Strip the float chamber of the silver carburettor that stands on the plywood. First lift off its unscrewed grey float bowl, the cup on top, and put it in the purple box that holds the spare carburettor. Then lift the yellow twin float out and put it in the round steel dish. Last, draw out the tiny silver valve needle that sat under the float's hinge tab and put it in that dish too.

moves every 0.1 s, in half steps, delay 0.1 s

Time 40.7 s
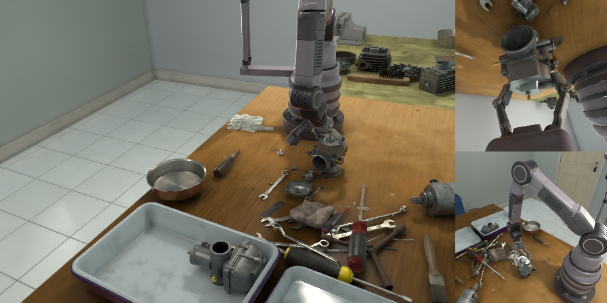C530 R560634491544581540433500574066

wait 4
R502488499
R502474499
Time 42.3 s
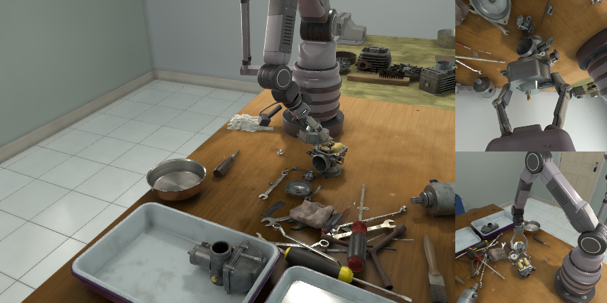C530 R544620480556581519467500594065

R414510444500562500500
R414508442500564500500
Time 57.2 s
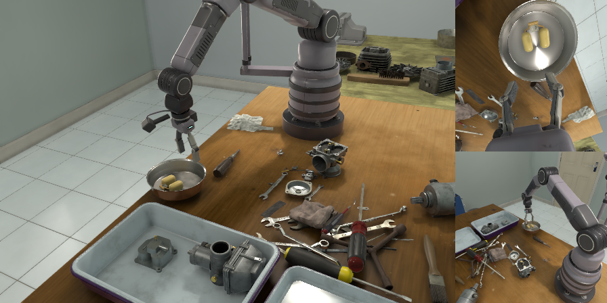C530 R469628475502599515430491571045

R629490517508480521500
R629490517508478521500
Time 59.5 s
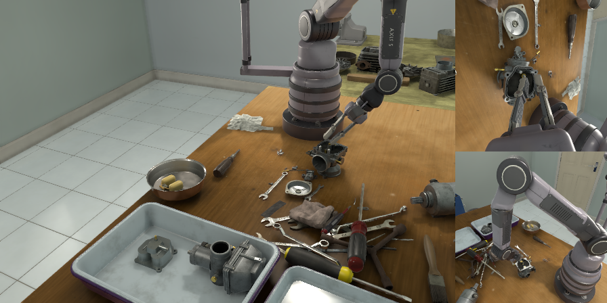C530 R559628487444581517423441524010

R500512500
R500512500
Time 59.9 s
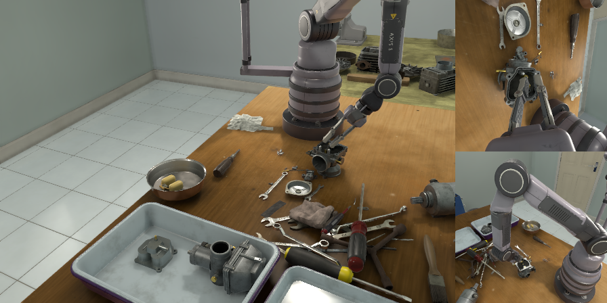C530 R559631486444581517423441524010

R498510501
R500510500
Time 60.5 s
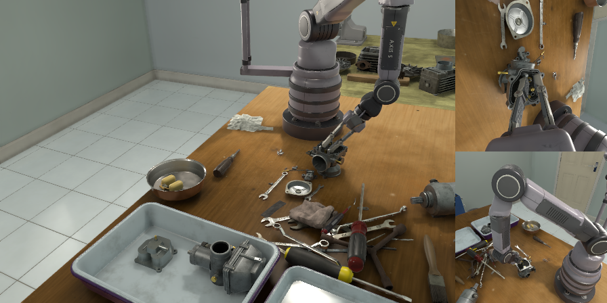C530 R559634487444581517423441524010

hold
hold
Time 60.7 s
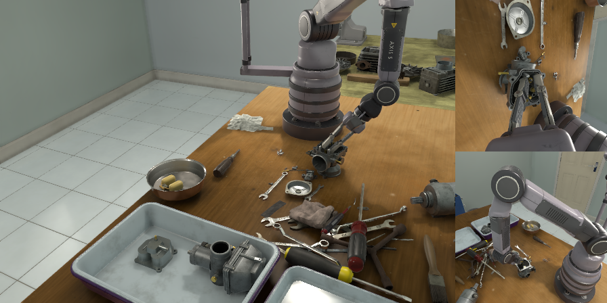C530 R559635487444581517423441524010

R500502500
R502504499
R502504499
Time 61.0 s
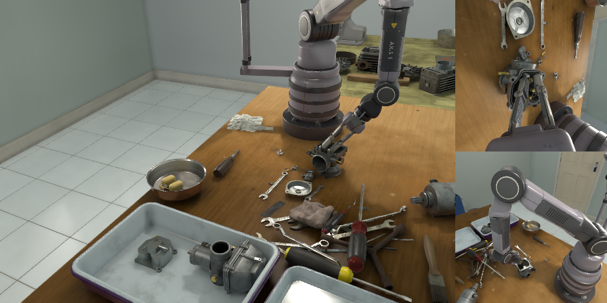C530 R559635487444581517423441524010

R501504502
hold
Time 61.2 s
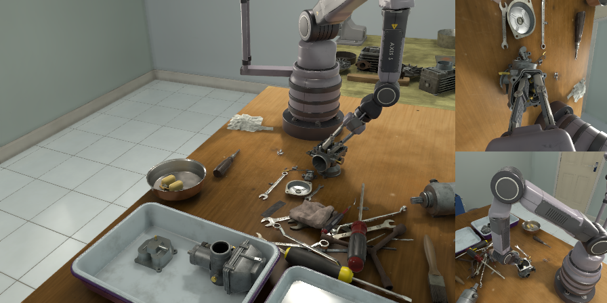C530 R559635486444581517423441524010

R500502500500500496500
R502500499497500490500
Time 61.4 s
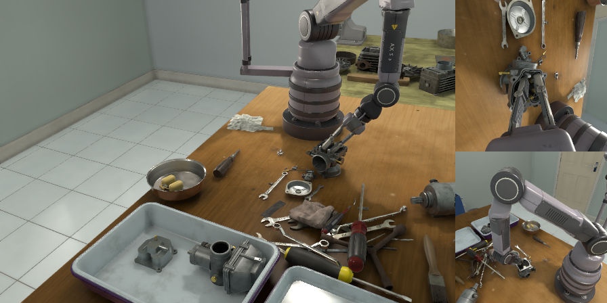C530 R559636487444581517423441524010

R502498499494500483500
R500496500492500475500
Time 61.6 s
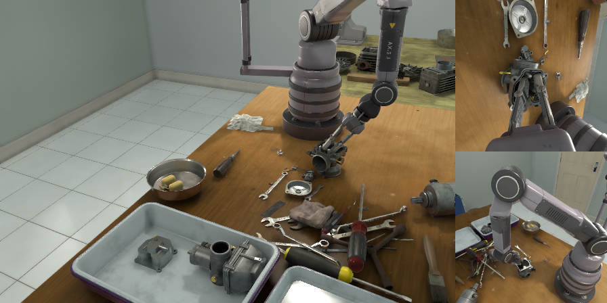C530 R559636487448584516420445525010

R500496500490500471500
R500498500495500480500
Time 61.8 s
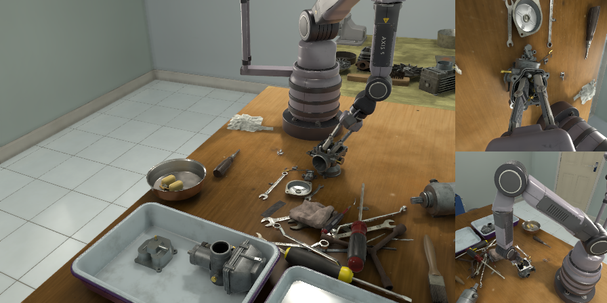C530 R559635487456589513415454526010

hold
hold
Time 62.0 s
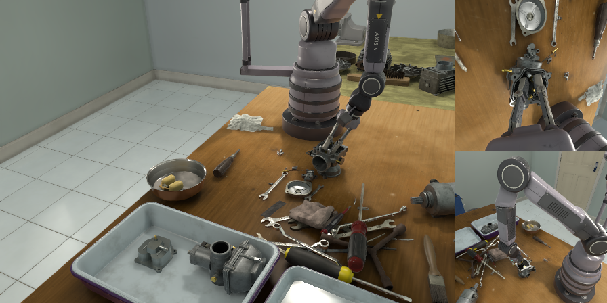C530 R559635487461591512413459527010

hold
hold
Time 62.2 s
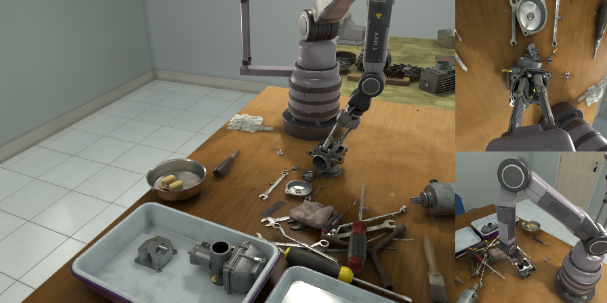C530 R559635487461591512413459527010

hold
R496498502500498500490
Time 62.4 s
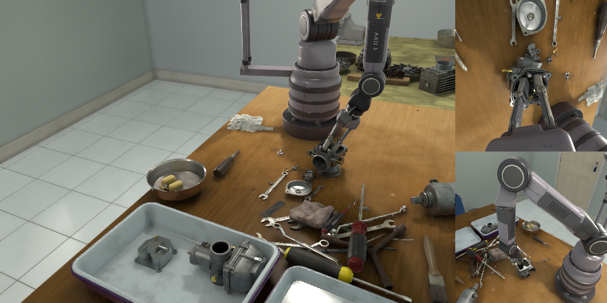C530 R559635487461591512413459527010

R492496502
hold
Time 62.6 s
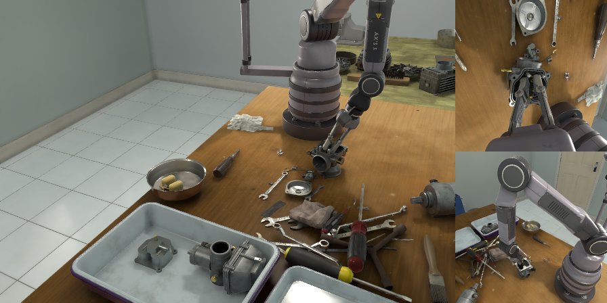C530 R559635487461591512412459526005

hold
hold
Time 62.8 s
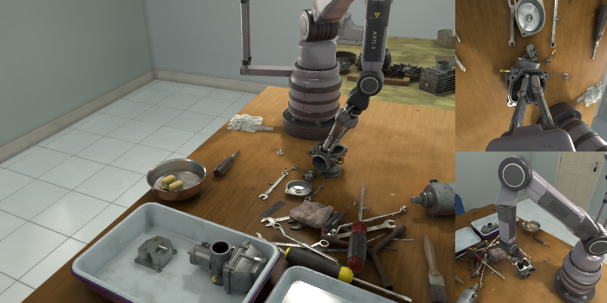C530 R558635487461591512412460526001

hold
hold
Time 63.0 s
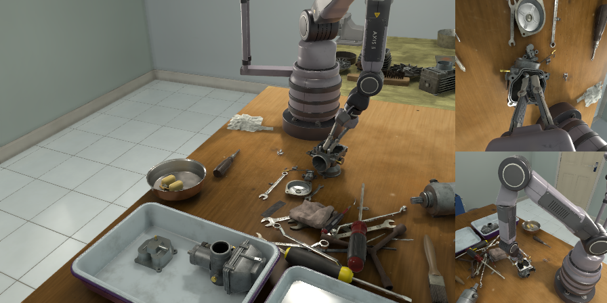C530 R558635487461591512412460526000

R503492501
R506484499
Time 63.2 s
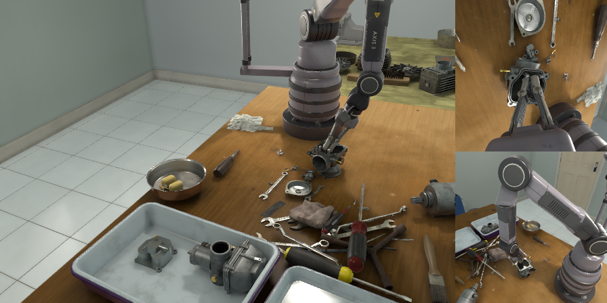C530 R558635487461591512412459526000

R510480497
R510482497
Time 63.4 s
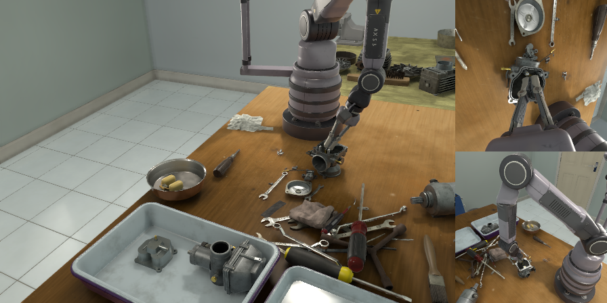C530 R559633487461591512412459526000

R505488497
hold
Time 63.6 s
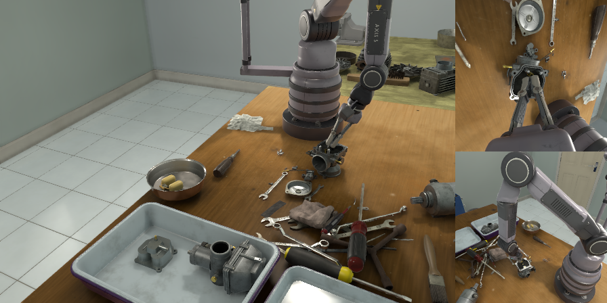C530 R560631486461591512412459526000

hold
hold
R500488500
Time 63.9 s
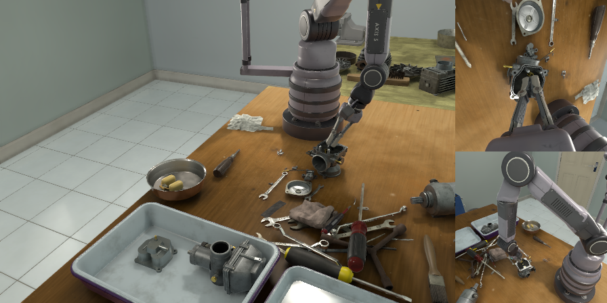C530 R560631486461591512412459526000

R496476500
R482470500499502498500
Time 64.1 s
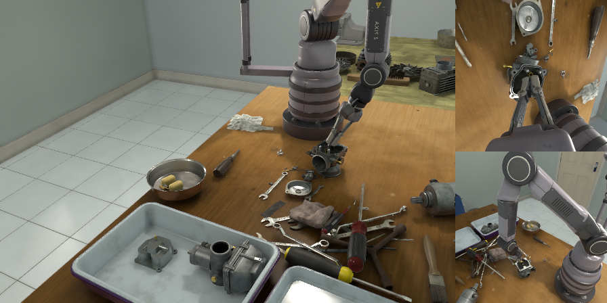C530 R560629486461591512412459526000

R463472498499506494500
R436484496497512490500
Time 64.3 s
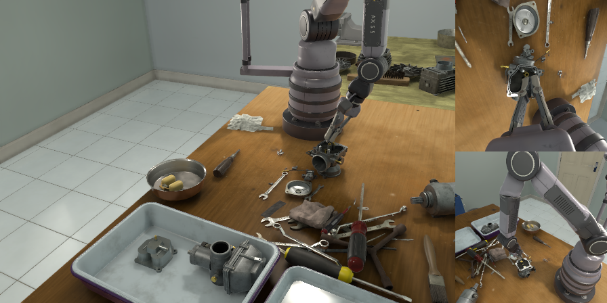C530 R557626486462592512412460527000

R411500495496518488500
R387508493497522486500
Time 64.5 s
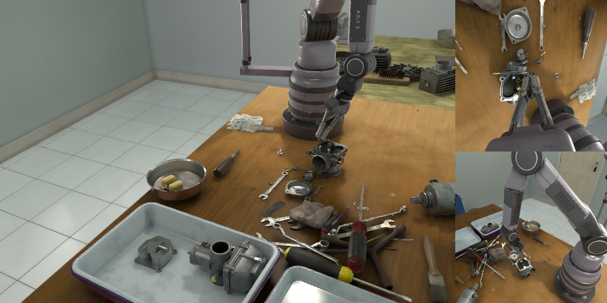C530 R550625486467593513412464532000

R373508491498524483500
R367508492497524481500
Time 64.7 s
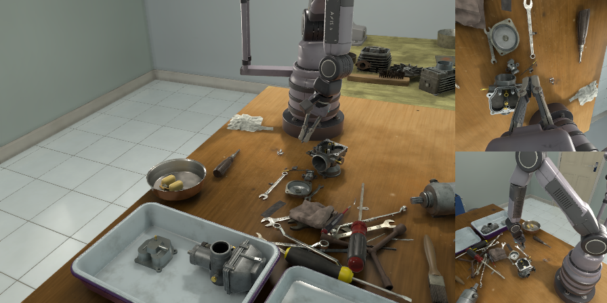C530 R538626485473595514413470539000

R365510493496524482500
R365510493496524482500
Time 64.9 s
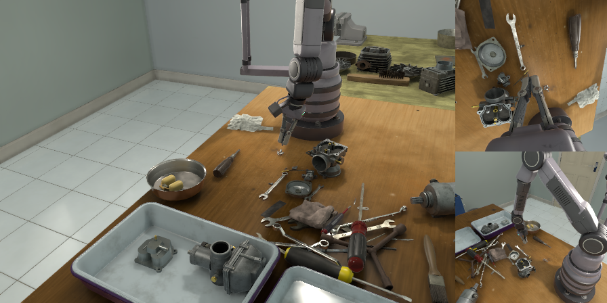C530 R524627484481597515415476547000

R368510494496524482500
R367508492496524482500
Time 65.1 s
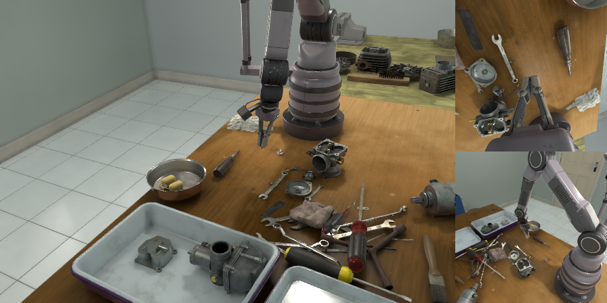C530 R510628483489598515419483555000

R367508492497522484500
R369510493498522483500
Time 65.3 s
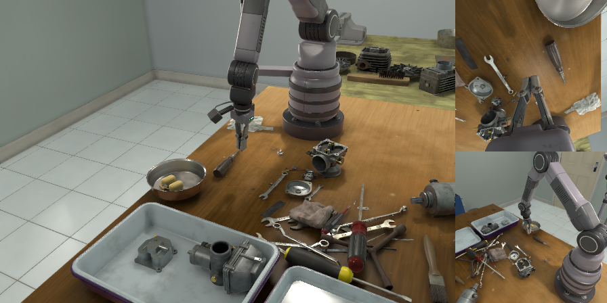C530 R496628483497599514423489563000

R372512494497522481500
R386522494497520484500
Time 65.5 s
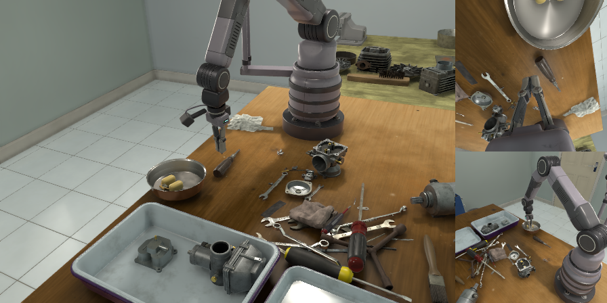C530 R483629482505599514428494569000

R405534493497516490500
R430554494498510496500
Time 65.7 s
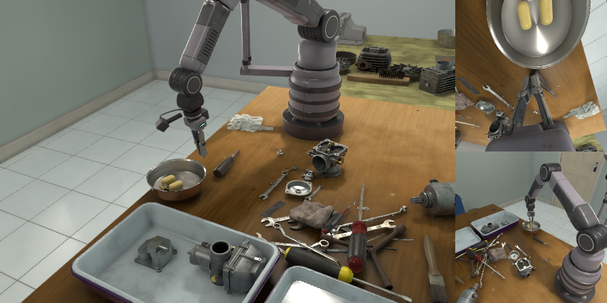C530 R471632481511599512432499574000

R452566497499504498500
R470560499
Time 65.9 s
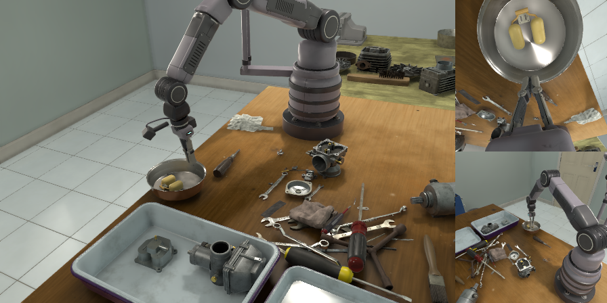C530 R465638481513599511434500576000

R482544500
R493528499
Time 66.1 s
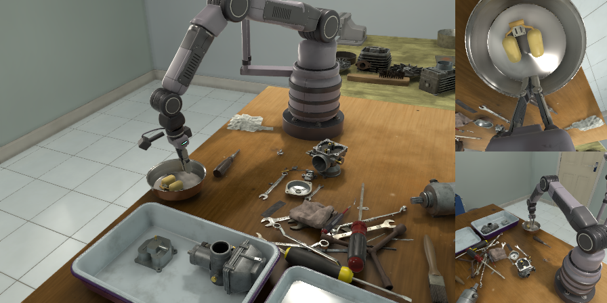C530 R462644481513598511435500576000

R497520499
hold
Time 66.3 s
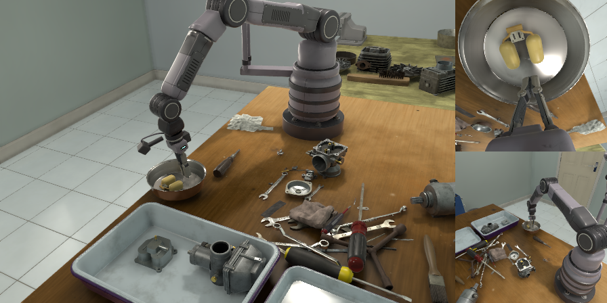C530 R461646481513599511435500576000

R500504500
hold
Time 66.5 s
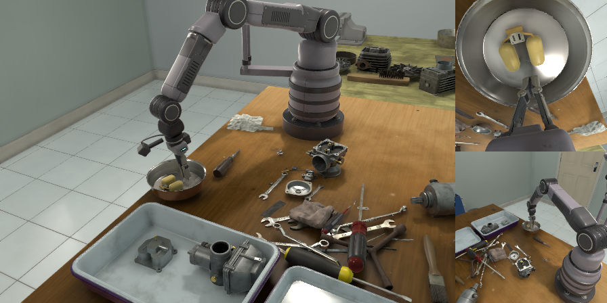C530 R461647481513599511435500576000

hold
R500500500500500500510
R500500500500500500508
hold
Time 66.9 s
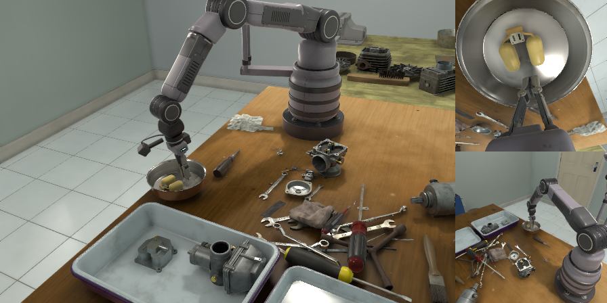C530 R461647481513599511435500576001

hold
hold
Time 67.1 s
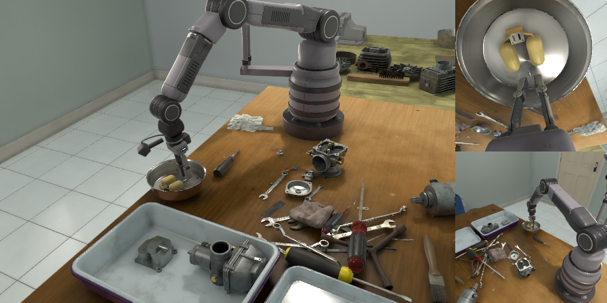C530 R461647481513599511435500576014

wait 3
R500494500500500500516
R500484500
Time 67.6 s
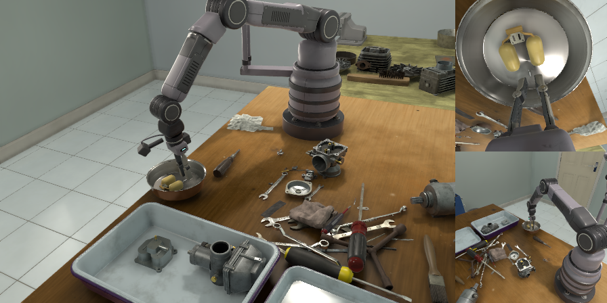C530 R461647481513599511435500576014

R500466500
R500444500
